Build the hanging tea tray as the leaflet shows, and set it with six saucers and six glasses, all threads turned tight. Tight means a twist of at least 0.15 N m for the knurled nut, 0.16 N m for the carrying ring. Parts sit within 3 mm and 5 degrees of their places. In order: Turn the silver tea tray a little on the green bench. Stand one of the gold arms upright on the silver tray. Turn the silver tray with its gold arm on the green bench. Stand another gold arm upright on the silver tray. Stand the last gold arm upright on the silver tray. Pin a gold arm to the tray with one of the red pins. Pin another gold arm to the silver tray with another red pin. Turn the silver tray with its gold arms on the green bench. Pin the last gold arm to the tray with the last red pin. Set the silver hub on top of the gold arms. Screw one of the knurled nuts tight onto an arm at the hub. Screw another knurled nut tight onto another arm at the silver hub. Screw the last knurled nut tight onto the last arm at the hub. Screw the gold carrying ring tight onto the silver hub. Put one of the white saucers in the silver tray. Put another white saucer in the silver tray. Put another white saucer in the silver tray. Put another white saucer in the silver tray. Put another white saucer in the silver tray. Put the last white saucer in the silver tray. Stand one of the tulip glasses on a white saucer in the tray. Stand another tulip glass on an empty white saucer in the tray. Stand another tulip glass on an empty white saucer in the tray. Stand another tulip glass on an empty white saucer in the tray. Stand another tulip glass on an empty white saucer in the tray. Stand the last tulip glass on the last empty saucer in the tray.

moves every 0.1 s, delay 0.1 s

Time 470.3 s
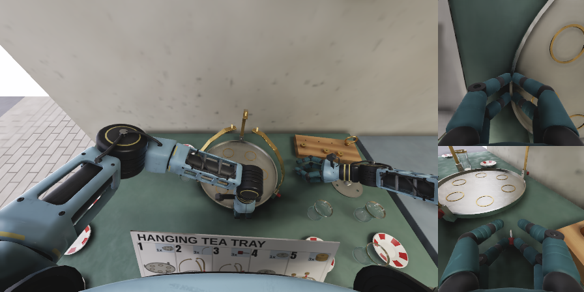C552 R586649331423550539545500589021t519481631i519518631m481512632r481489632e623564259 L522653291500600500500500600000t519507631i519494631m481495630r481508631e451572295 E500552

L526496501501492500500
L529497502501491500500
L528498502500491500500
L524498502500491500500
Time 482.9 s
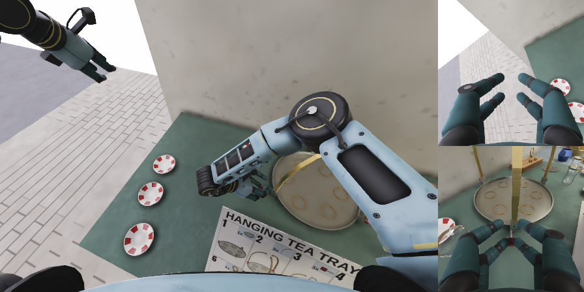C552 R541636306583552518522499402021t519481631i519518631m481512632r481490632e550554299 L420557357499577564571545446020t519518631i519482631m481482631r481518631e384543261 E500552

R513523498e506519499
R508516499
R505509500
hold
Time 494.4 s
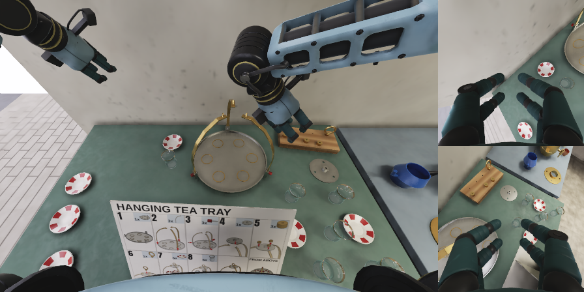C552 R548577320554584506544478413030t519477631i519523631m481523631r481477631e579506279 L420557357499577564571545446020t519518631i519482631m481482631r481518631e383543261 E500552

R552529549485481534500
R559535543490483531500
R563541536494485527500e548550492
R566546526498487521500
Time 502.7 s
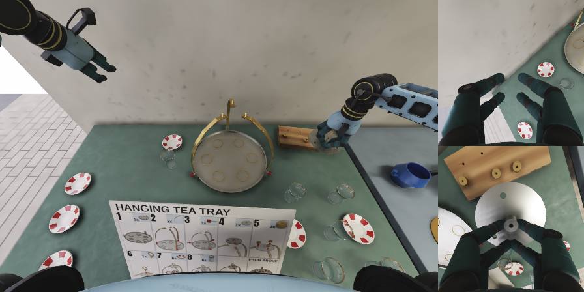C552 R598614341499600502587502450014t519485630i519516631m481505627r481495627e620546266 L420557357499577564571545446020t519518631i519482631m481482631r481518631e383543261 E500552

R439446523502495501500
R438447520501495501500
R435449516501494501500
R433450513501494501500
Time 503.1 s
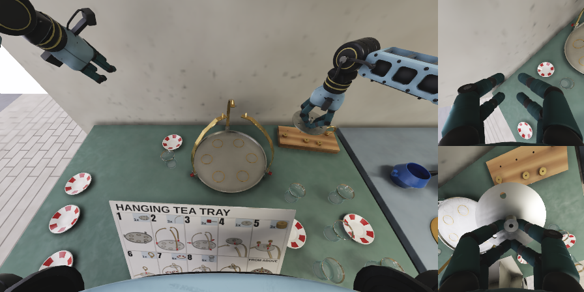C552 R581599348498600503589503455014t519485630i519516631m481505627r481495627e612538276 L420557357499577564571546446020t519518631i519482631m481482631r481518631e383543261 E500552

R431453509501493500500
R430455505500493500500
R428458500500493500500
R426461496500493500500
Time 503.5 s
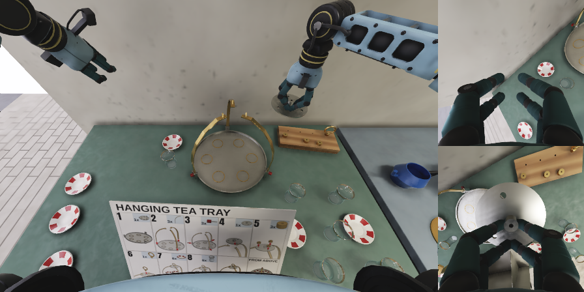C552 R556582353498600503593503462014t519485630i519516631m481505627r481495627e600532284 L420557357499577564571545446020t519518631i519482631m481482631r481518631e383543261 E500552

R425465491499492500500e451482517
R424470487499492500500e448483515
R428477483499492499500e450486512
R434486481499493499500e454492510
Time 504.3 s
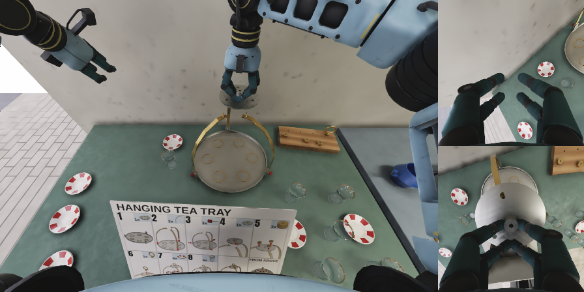C552 R515571345500600500597500477014t519485630i519516631m481505627r481495627e572524293 L420557357499577564571545446020t519518631i519482631m481482631r481518631e384543261 E500552

R497520497e499508504
R500515498e501506502
R501508499
hold
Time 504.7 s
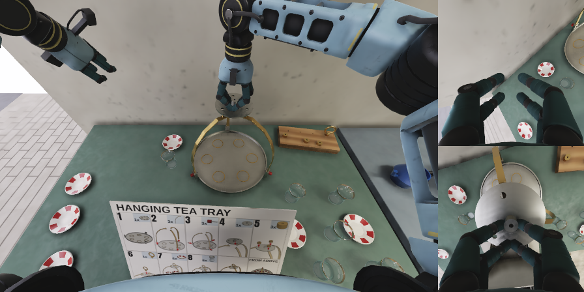C552 R513578344500600500598500478014t519485630i519516631m481505627r481495627e571526294 L420558357499577564571545446020t519518631i519482631m481482631r481518631e383543261 E500552

hold
R501499498
Ri500461474
hold
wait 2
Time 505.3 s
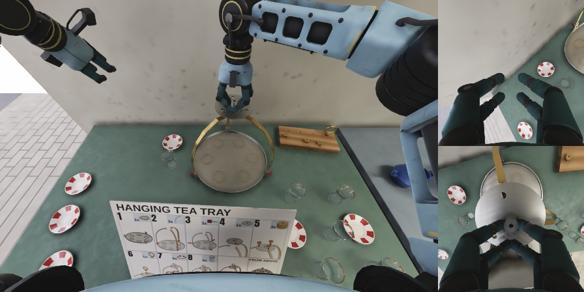C552 R513579344500600500598500478014t519485630i519515631m481505627r481495627e571526294 L420557357499577564571545446020t519518631i519482631m481482631r481518631e383543261 E500552

hold
hold
hold
R503498498
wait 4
R501499499
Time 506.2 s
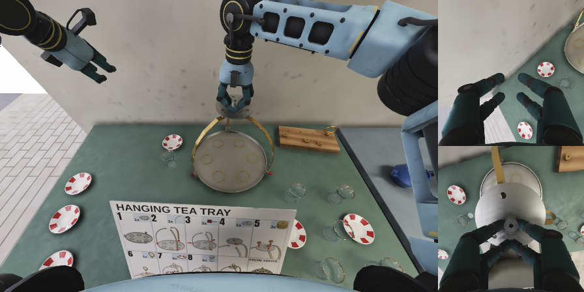C552 R513579344500600500598500478014t519485630i519515631m481505627r481495627e572526294 L420557357499577564571545446020t519518631i519482631m481482631r481518631e383543261 E500552

R501501499500500499500
R501502499500501497500
R501502499
R501502499
R501502499
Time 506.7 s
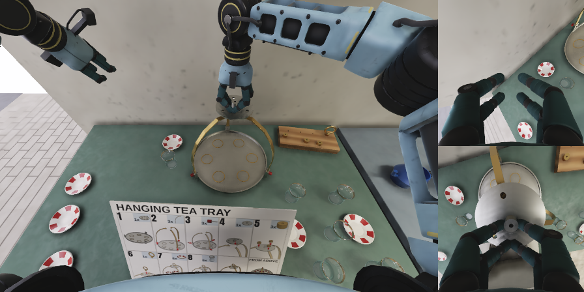C552 R513580344502600499597498477014t519485630i519515631m481505627r481495627e570527294 L420557357499577564571545446020t519518631i519482631m481482631r481518631e383543261 E500552

R501502498
R501502498
R501503498
R501504499
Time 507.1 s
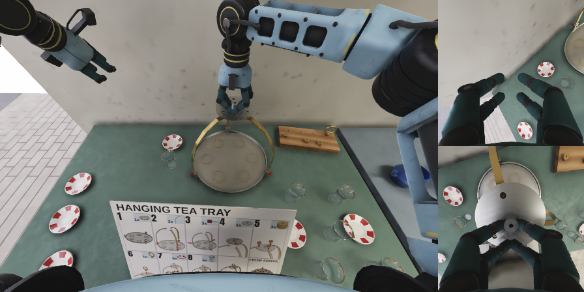C552 R513581344503600499597497477014t519485630i519515631m481505627r481495627e570527294 L420557357499577564571545446020t519518631i519482631m481482631r481518631e383543261 E500552

R501505499
R501505499
R501504498
R501504498
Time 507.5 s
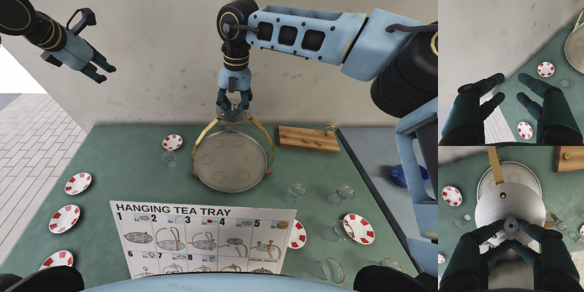C552 R513583344503600499597497477014t519485630i519515631m481505627r481495627e570528295 L420557357499577564571545446020t519518631i519482631m481482631r481518631e383543261 E500552

R501504498
R501505499
R501505499
hold
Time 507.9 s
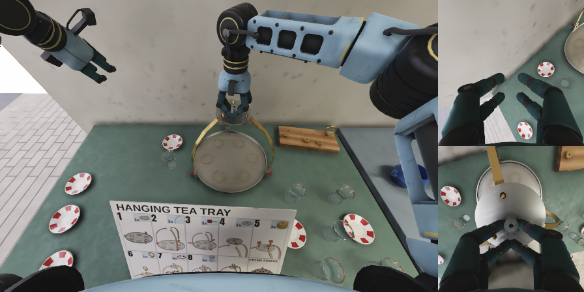C552 R513585344503600499597497477014t519485630i519515631m481505627r481495627e571529295 L420557357499577564571545446020t519518631i519482631m481482631r481518631e383543261 E500552

R501498499t500523489i500461473
hold
R501498499
hold
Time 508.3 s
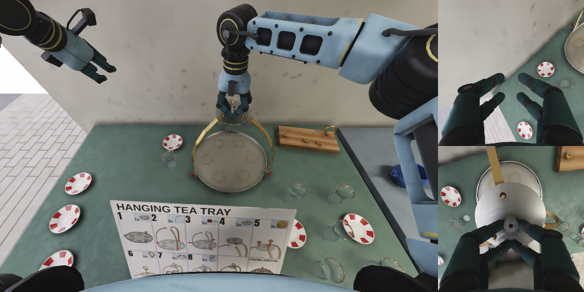C552 R513585344503600500597497477014t519485630i519515631m481505627r481495627e570529295 L420557357499577564571545446020t519518631i519482631m481482631r481518631e383543261 E500552

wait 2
R501500498t500518493i500469482m500479487r500521487
Rt500506498i500488496m500492496r500508496
Rt500499500i500501500m500501500r500499500
Rt500498500i500503500m500502500r500498500
hold
R502500499
hold
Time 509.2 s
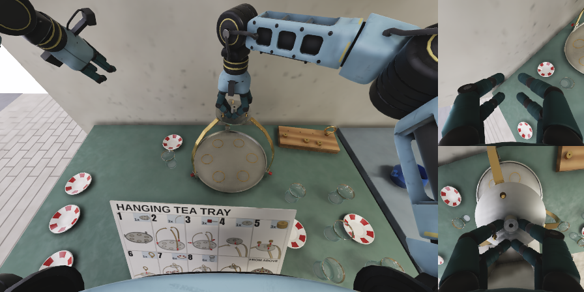C552 R513585344503600500597497477020t519482630i519519631m481507628r481492628e571529295 L420557357499577564571545446020t519518631i519482631m481482631r481518631e383543261 E500552

hold
Ri500499500
R501499499
R501496499t500500499
R501492498
R501484498
R501478498t500501500
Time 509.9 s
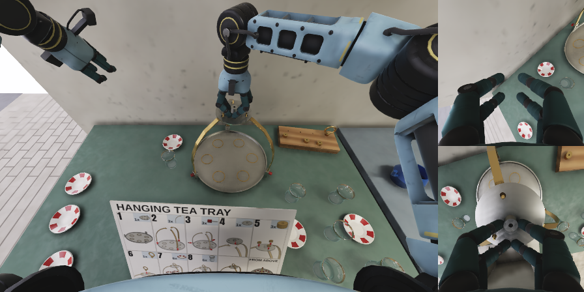C552 R513584344503600500597497477020t519482630i519518631m481507628r481492628e571528295 L420557357499577564571545446020t519518631i519482631m481482631r481518631e383543261 E500552

R501474499
R500473499t500501501i500501500m500507502r500494502
R500477499t500500501m500509502r500492502
R500483499t500499501m500509503r500491503
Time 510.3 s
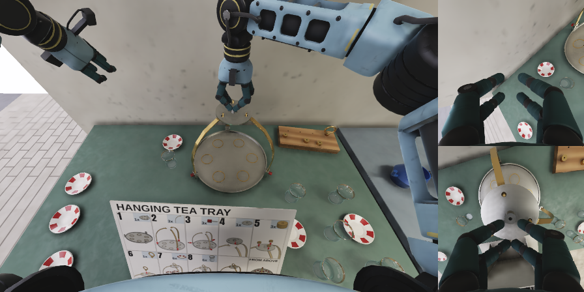C552 R513578344502600500597498477019t519482630i519518631m481507628r481492628e570526294 L420557357499577564571545446020t519518631i519482631m481482631r481518631e383543261 E500552

R501490498m500507502r500493502
hold
Rm500503501r500497501
hold
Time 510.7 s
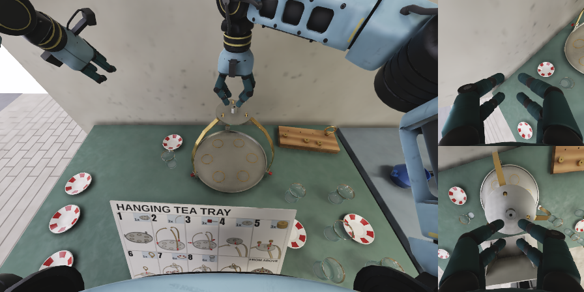C552 R513572344503600500597497477021t519482631i519519631m481517631r481483630e569524293 L420557357499577564571545446020t519518631i519482631m481482631r481518631e383543261 E500552

hold
B502497500
B506486500
B512472500
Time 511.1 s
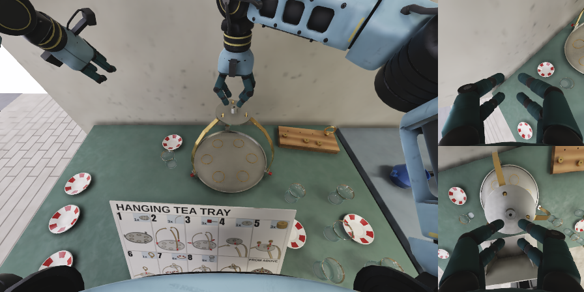C552 R513572344503600500597497477021t519482631i519519631m481519631r481481631e569524294 L420557357499577564571545446020t519518631i519482631m481482631r481518631e384543261 E500552

B518459500
B522451500
B524448500
B523451500
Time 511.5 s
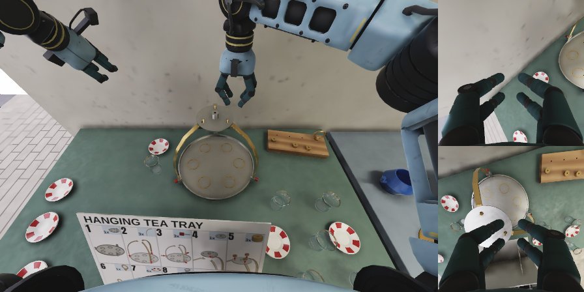C552 R514573345502600500597498477021t519482631i519519631m481519631r481481631e567524292 L421557357499577564571546446020t519518631i519482631m481482631r481518631e381543260 E500552

R496498497500499500500 B519458500
B514469500
B507483500
hold
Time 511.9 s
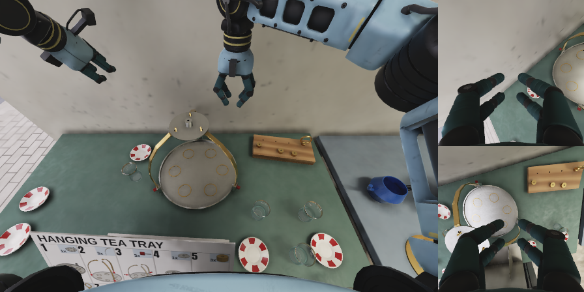C552 R512572344502600499597498478021t519482631i519519631m481519631r481481631e566524292 L420557357499577564571546446020t519518631i519482631m481482631r481518631e381543260 E500552

hold
hold
hold
hold
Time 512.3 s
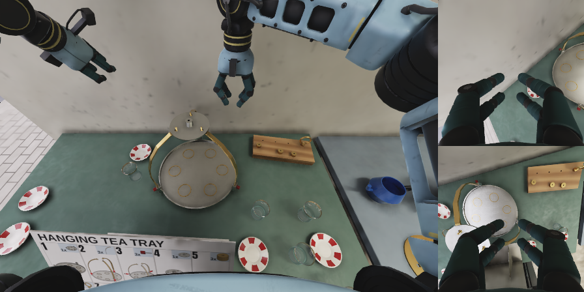C552 R513572344503600500597497478021t519482631i519519631m481519631r481481631e570524294 L420557357500577564571545446020t519518631i519482631m481482631r481518631e384543261 E500552

hold
hold
hold
hold
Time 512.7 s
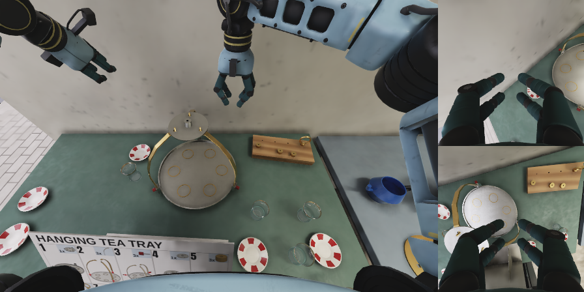C552 R513572344502600499597498478021t519482631i519519631m481519631r481481631e569524293 L420557357499577564571545446020t519518631i519482631m481482631r481518631e383543261 E500552

hold
hold
hold
R502500499t500498500i500502500m500502500r500498500
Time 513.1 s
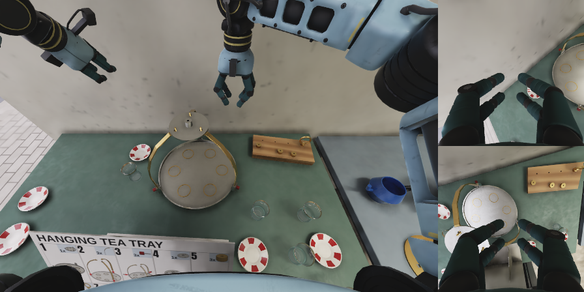C552 R513572344502600499597498478021t519482631i519519631m481519631r481481631e569524293 L420557357499577564571545446020t519518631i519482631m481482631r481518631e383543261 E500552

R504505500500498500500t500493500i500506500m500506500r500494500
R509512501500495500500m500506500r500494500
R516525504500491500500
R524536507500487501500
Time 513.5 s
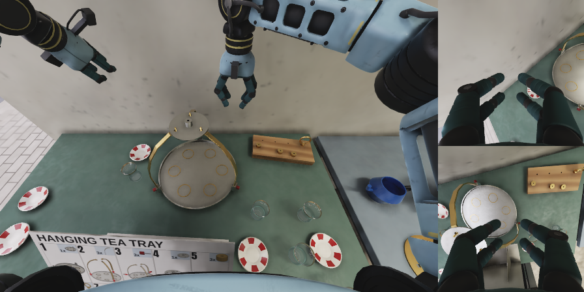C552 R514574345502600499598498480030t519476631i519523631m481523631r481477631e570525294 L420557357499577564571545446020t519518631i519482631m481482631r481518631e383543261 E500552

R531548510500483501500
R536556512500479501500
R539562512500477501500
R540564512500477501500
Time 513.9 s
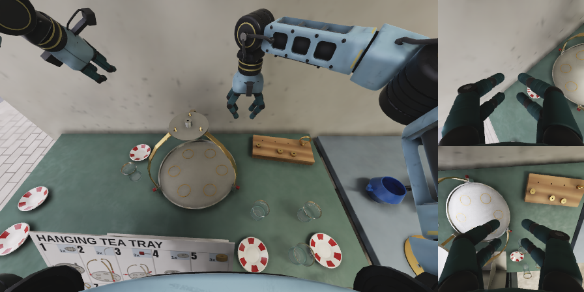C552 R522588348502600500600498497033t519475631i519525631m481525631r481475631e577532295 L420557357499577564571545446020t519518631i519482631m481482631r481518631e383543261 E500552

R540564513500477501500
R541564513501477501500
R541565513501477501500
R540564513501478501500
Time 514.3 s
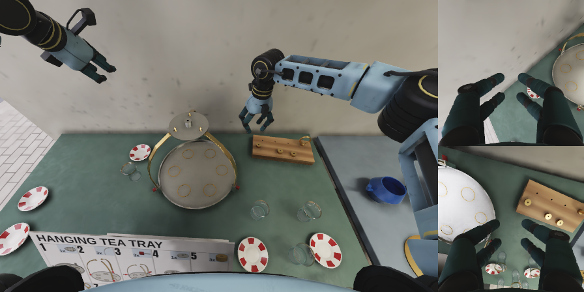C552 R536611353501600499597500526034t519475631i519525631m481525631r481475631e584542295 L420557357499577564571545446020t519518631i519482631m481482631r481518631e383543261 E500552

R535561511501480501500e505529500
R530556509501484500500
R522548506501488500500
R514539504501492500500
